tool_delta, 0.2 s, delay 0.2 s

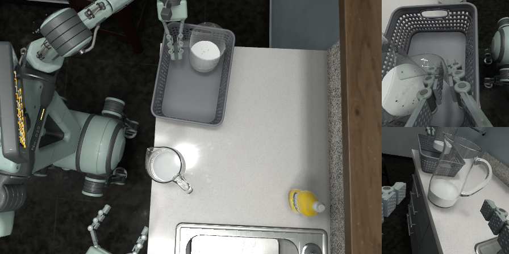R -177 900 -127, 47 25 85, 88 -11 -45, 116. L -44 920 368, 6 70 -71, -100 -1 -9, 8. Camera 1066, 0 99 14, 100 0 0

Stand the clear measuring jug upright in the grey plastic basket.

R500500500 L467499534501500501492
